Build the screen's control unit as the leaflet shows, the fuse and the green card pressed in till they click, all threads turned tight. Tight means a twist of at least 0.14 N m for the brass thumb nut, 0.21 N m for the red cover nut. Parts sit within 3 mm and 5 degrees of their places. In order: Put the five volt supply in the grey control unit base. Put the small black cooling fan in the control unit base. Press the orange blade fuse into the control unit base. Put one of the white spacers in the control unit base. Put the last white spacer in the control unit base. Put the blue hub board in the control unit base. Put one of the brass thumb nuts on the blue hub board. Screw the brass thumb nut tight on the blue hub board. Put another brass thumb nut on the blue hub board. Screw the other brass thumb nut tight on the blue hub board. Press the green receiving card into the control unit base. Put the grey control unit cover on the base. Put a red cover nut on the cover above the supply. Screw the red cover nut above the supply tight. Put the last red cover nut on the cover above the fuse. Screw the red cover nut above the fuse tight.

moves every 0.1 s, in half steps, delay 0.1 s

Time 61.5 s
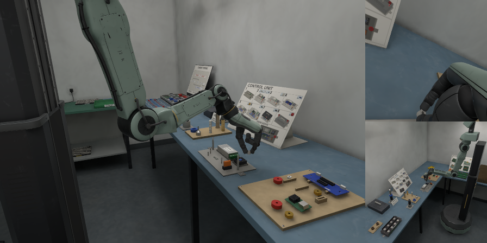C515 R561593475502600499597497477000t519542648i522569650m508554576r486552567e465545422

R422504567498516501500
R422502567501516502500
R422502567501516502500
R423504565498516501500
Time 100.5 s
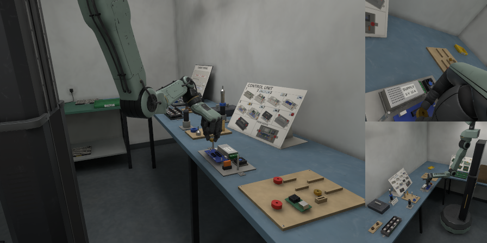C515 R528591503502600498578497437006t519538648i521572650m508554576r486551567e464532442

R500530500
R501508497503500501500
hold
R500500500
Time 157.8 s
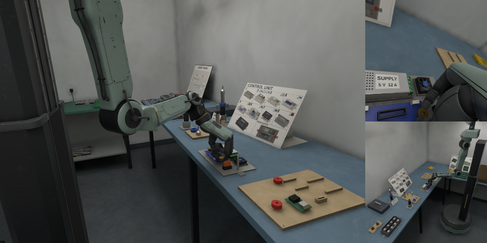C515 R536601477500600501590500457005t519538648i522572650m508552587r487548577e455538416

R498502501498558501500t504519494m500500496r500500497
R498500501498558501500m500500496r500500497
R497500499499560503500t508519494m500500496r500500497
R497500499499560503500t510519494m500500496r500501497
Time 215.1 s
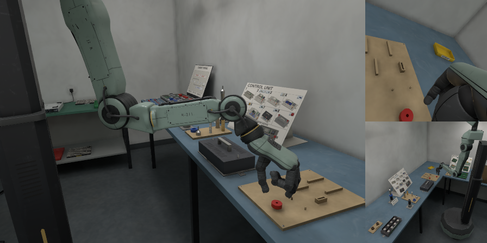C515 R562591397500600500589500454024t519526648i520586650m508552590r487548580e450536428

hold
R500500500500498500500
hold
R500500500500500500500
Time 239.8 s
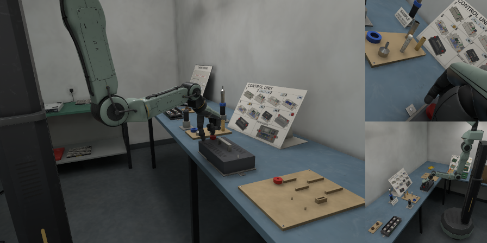C515 R527591516500600500573500569024t519528649i519590651m508553590r487548580e440538439

R521500468
R517500464i500493499
R504500463i500491499
R490500463i500491499
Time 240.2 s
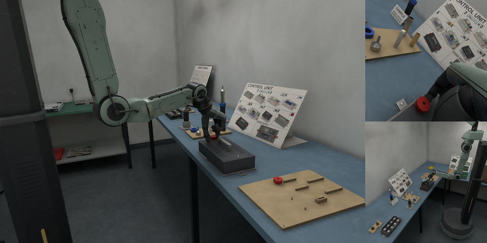C515 R531591510500600500573500569025t519528649i519590650m508553590r487548580e440537438

R477500476i501493499
R474502492i500495500
R474502511
R475502526
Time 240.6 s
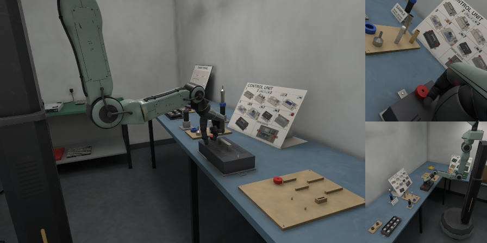C515 R527591504500600500573500568020t519528649i520581649m508553590r487548580e435538435

R475502538i499503500
R481502543i499508501
R495502542i498511502
R513502538i498512502
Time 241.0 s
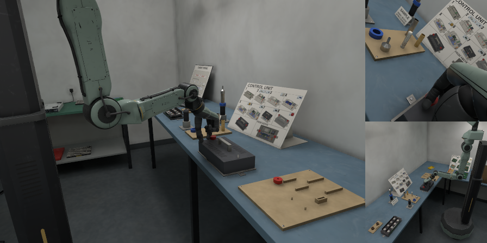C515 R523591510500600500573500568017t519528649i521576649m508553590r487548580e435538435

R523500524i498509501
R525500506i499504500
R525498487i500499500
R523500475i500497499
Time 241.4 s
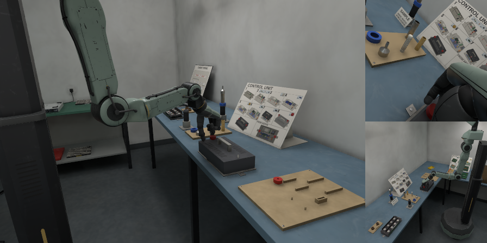C515 R527591515500600500573500569023t519528649i519588651m508553590r487548580e440538439

R521500468
R517500463i500494499
R507500459i500491499
R495500466i501491499
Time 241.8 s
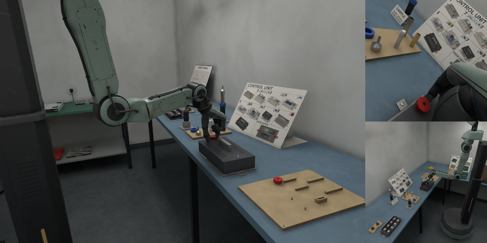C515 R531591510500600500573500569025t519528649i519590650m508553590r487548580e440537438

R502502493i501492499
R520500521
R521500537i500501500
R510502537
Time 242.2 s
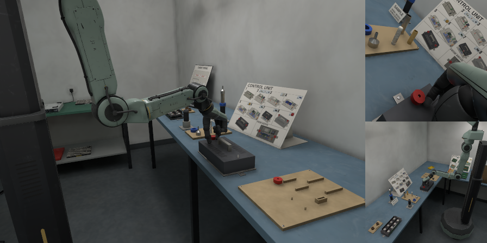C515 R533591508500600500573500569020t519528649i520581649m508553590r487548580e441537438

R495500529i499503501
R486500520
R487500513
R496502506i500501500
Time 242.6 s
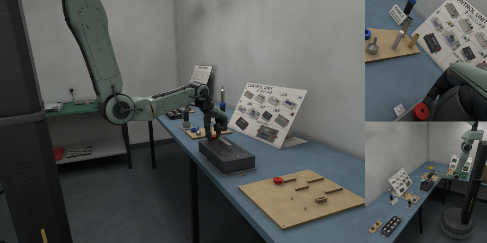C515 R533591514500600500573500569022t519528649i520584650m508553590r487548580e444537441

hold
R502502499
hold
hold
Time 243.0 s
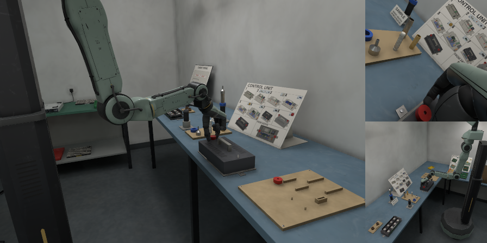C515 R532591515500600500573500569022t520527649i520585650m508553590r487548580e443537441

Rt500504500i500496500
R499500498t500505500i501494500
hold
Rt500505500i501494500
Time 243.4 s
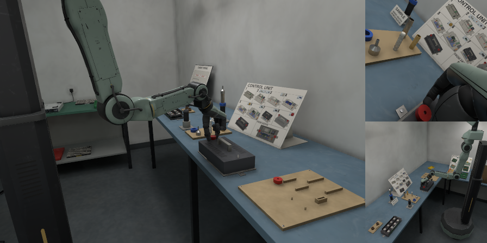C515 R532591515500600500573500569017t520531649i520581650m508553590r487548580e443537441

Ri500494500
Rt499504500i500494500
R500502500t500503499i500495499
R500502500500504500500t501513496i502486495m500500497r500501498
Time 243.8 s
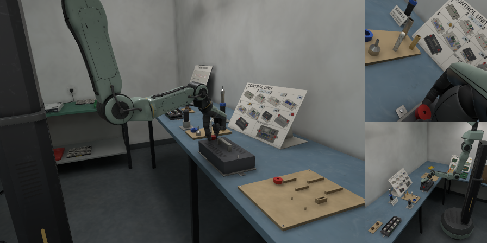C515 R532591515500600500573500569013t519534649i520578651m508553590r487548580e443537441

R500502500500524500500t502522493i504477492m500499496r500500496
R499502498500544500500t503525492i505475491
R499500498500552500500t504525492m500500496r500500496
R499500498500552500500t506525492m500500496r500500497
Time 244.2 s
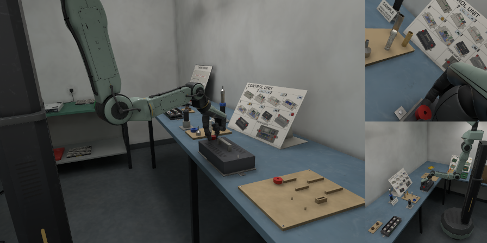C515 R532591515500600501586500551010t517535648i523576650m508552586r487548576e441537441

R500502500498554501500m500500496r500500497
R500502500498556501500t508524493m500500496r500501497
R500500500498556501500
R500500500498556501500t510525492i500476491m500500496r500501497
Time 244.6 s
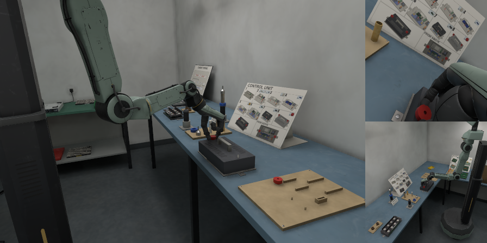C515 R532591515500600501598499518010t515535648i524576650m508552581r487549572e442537444

R499502498498556501500
R501502497500558500500t512525492m500501497r500501497
R499500496499558503500
R499500496499556503500t514526492i503477492m500502498r500501498
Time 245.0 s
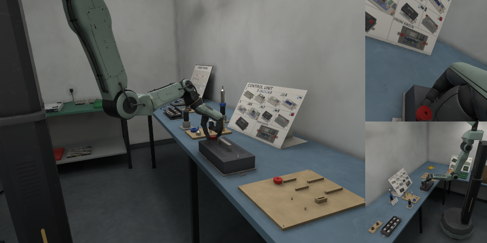C515 R533591515501600501597499476011t514534648i521576650m508552577r487550569e447535451

R501500502500538500500
hold
R500500506
R500500506
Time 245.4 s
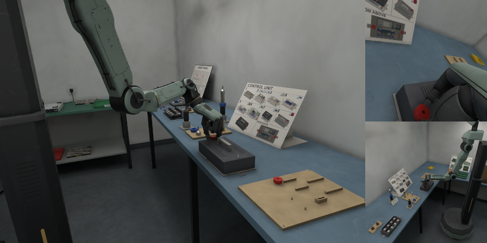C515 R532591514501600500587499450011t515535648i521575650m508554575r487551567e450533457

R500500500500500500500t513526492r500501500
hold
hold
hold
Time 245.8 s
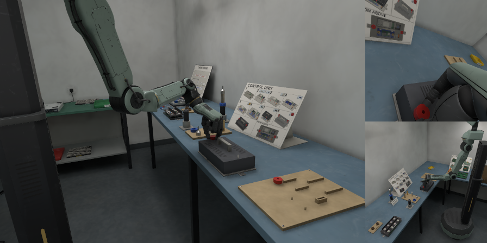C515 R532591514501600500587499450011t519535648i521575650m508554575r487552567e450533457

Rt509524492i503479493
Rt504512497i501490497
Rt499500500i500501500
Rt500499500
hold
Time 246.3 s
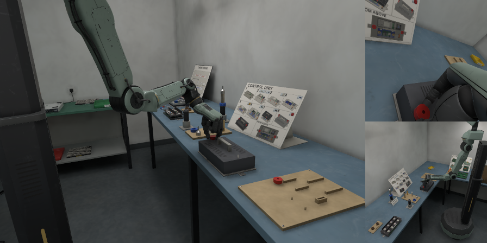C515 R532591514501600500587499451012t519534648i521576650m508554575r487552567e450533457

Rt501499500i500500499
Rt501499500i500501500
Rt501495500i499505500m500500501r500499501
Rt501494500i499507500m500499506r500498506
Rt500497500i499507500m500497509
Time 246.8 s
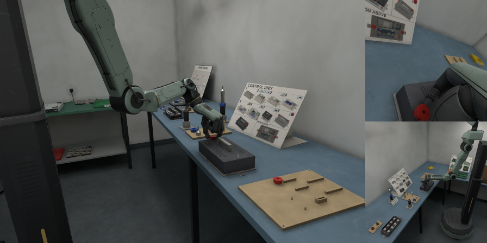C515 R532591514501600500587499450018t519530649i520580650m508554576r487551568e450533457

Ri500503500m500498509r500499506
Rm500500508r500499506
Ri500499500r500499506
R501500502501486502500m500500503
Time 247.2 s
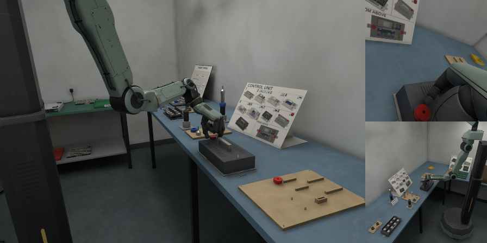C515 R532591514501600500587499450021t519528649i520585650m508552588r487549577e450533457

R501500504501464502500m499500502
R501500502500446500500
R500500500500438500500i500499500
R500500500502436499500
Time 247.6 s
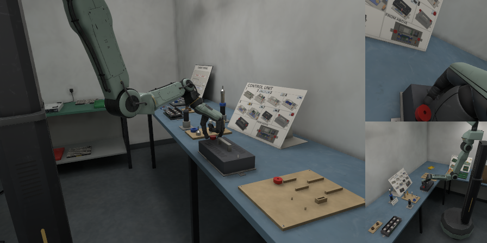C515 R532591515500600499599500484021t519528649i520585650m508552589r487549579e446536450

R501502502502436499500
R500500500502440499500
R499500498502444499500
R500502500502446499500t500503500i500498500m500500499
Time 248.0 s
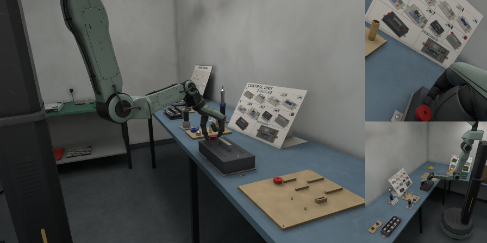C515 R532591515500600500597500525021t519528649i520584650m508552589r487549579e443537444

R500500500500446500500t501507499i501494499m500500497r500500497
R500500500500446500500t501509499i501492499m501500496
R502500499502450499500t500498500i500501500m500500501r500500501
R502500499502470499500t499494501i499504501
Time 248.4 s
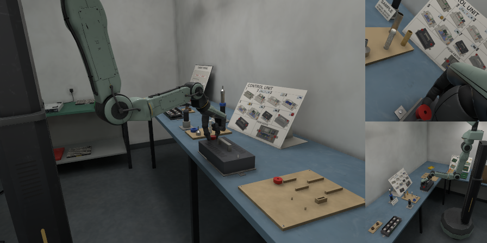C515 R532591515501600500576500565014t521533648i521580649m508552586r487549577e443537441

Ri499505501
R500500500501498502500i499502500
hold
Rt500498500i500499500
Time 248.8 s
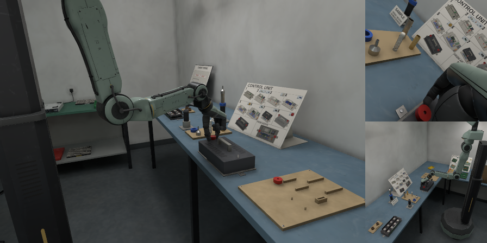C515 R532591515500600500573500569021t519528649i520584650m508552589r487549580e443537441

Rt500502500i500499500
R500500500500502500500t500506500i500496500
Rt500506500i500495500
R500500500t500505500
Rt500502500i501495500
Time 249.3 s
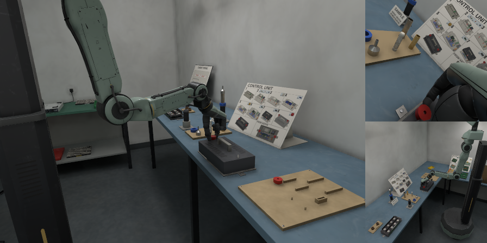C515 R532591515500600500573500568014t519533649i520580650m508552589r487549580e443537441

Rt500500499i501495500
R500500500500504500500t500505499i500495499
R500500500500522500500t501515496i501487496m500500497r500500497
R500500500498542501500t502520495i502483495m500500496
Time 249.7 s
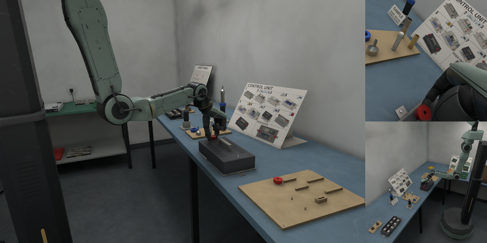C515 R532591515500600500576500565013t519533649i521578650m508552589r487549580e443537441

R500500500498552501500r500500496
R499500498500554500500t504520495i503482495m500500496r500500497
R500500500499554498500t506522494i503481494m500500496r500500497
R500500500499554498500t507524493i504478493r500500497
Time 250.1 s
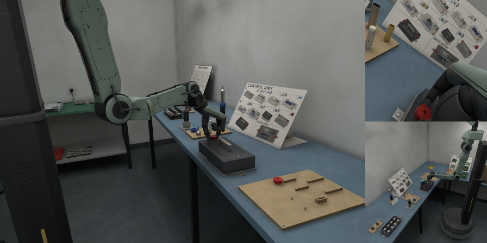C515 R532591515500600501595500532010t516535648i521577650m508552584r487549575e442537442

R498498501500556500500t508525492i503478492m500500496r500500497
R498500501498556501500t510525492m500500496r500501497
R500500500498556501500t512524492i502478492r500501497
R500498500498556501500t514524492m500501497r500501497
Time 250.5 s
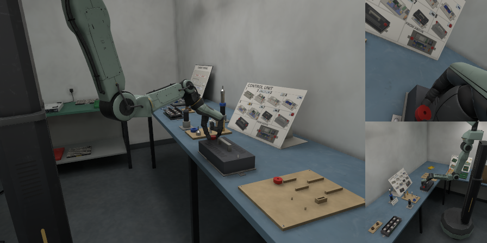C515 R532591515500600500600500491008t511537648i522576650m508552579r487549571e444536447

R498498501499558503500
R498498501499556503500t517525492m500501498r500501498
R499498498498538501500
R497498499
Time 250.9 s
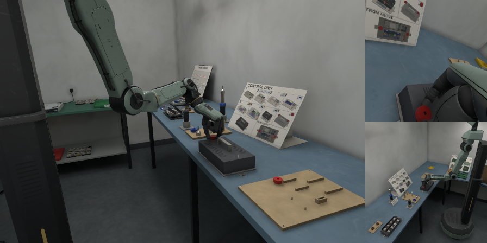C515 R533591515500600500588500453009t511536647i522576650m508553576r487550568e450533456

Rt518525492i502480493r500501499
hold
R501502502500500500500
hold
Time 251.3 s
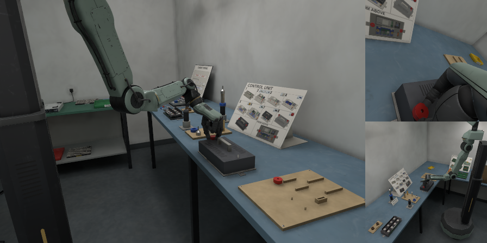C515 R532591513500600499586500450008t516538648i521575649m508553576r487552567e451533458

hold
hold
Rt511522493m500501500
R505500509t505511497i501491497
